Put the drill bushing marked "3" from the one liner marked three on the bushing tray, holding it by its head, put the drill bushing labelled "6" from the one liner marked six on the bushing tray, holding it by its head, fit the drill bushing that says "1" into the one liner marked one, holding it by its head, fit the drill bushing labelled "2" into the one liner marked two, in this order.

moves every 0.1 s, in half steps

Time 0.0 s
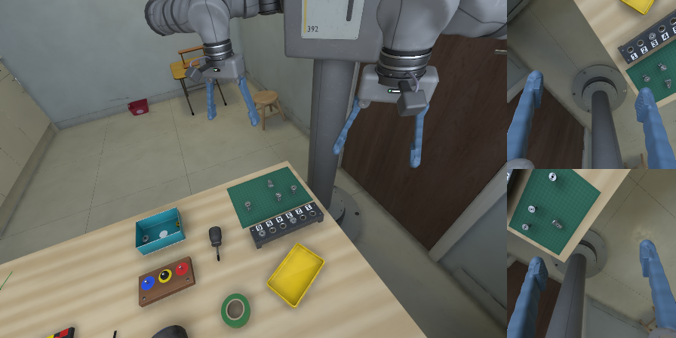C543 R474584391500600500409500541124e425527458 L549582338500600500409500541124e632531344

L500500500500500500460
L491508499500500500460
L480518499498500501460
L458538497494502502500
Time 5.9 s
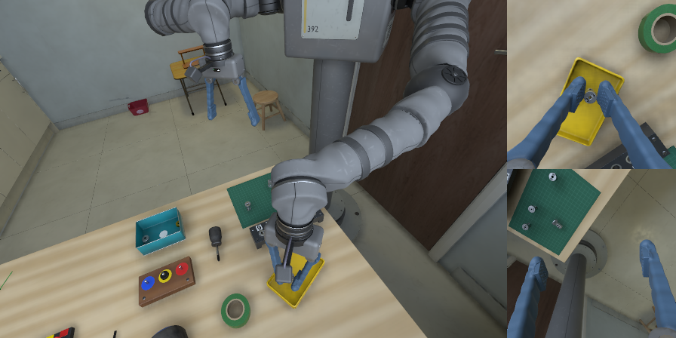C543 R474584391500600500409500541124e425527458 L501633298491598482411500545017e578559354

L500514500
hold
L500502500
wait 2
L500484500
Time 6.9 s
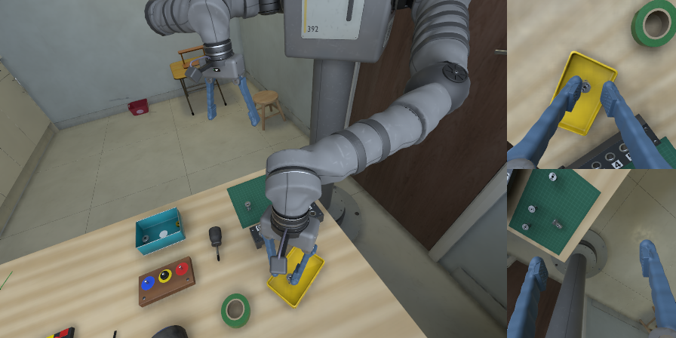C543 R474584391500600500409500541124e425527458 L500628302492598484411500545025e577557354

L457490600520500490500
L453504608520500490500
L454506603518500491500
L462506585514500492500
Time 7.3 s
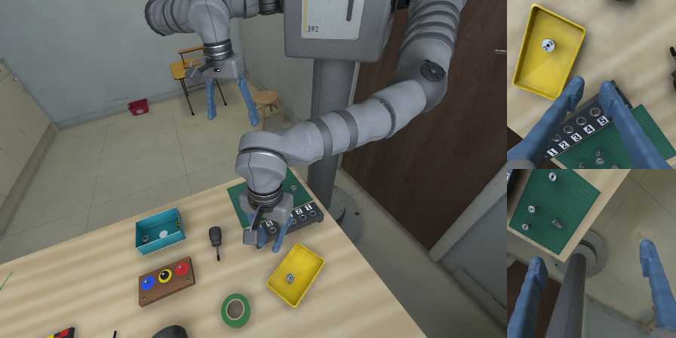C543 R474584391500600500409500541124e425527458 L491627320497600495411500545021e569557357

L473504564511500494500
L486504535
hold
hold
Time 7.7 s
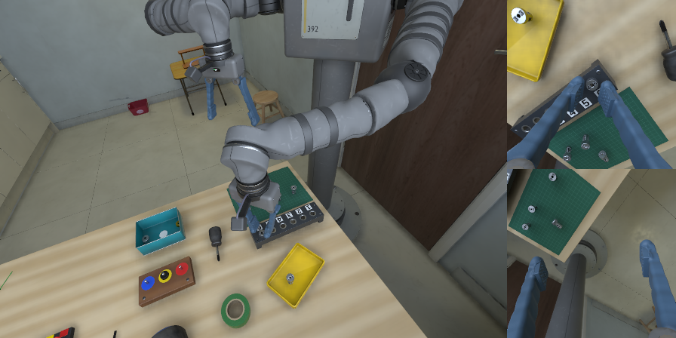C543 R474584391500600500409500541124e425527458 L488627328500600500410500545021e565558360

hold
L498514501
L500528500
L500532500
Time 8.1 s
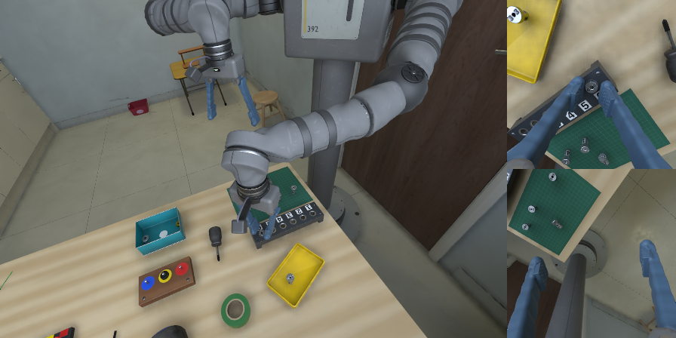C543 R474584391500600500409500541124e425527458 L488630329500600500410500545021e565559361

L500524500
hold
hold
hold
L500504500500500500490
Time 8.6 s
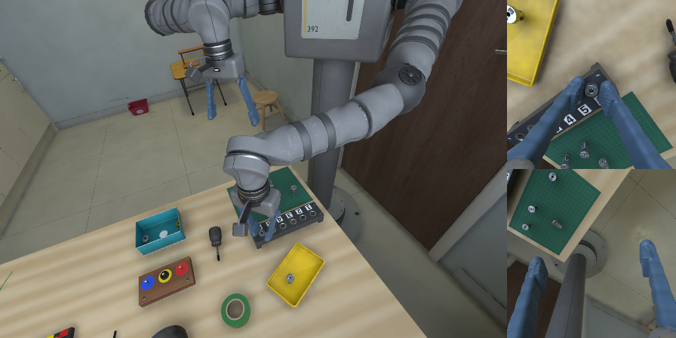C543 R474584391500600500409500541124e425527458 L488632329500600500411500545021e564560361

L500504500500500500490
L500504500500500500490
hold
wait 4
L500490500
